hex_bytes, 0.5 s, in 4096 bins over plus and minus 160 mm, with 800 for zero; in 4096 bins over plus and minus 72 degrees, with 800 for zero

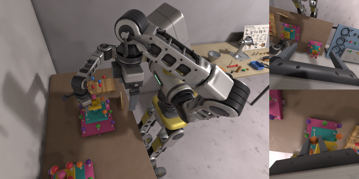R -221 740 546, 0 100 0, -64 1 77, 26. L 6 356 337, 0 100 0, 30 0 -96, 110. Base. Camera 962, 6 71 70, 100 -9 0

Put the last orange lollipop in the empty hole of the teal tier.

8027F89F2800800800C9D800800800800800800000800800800
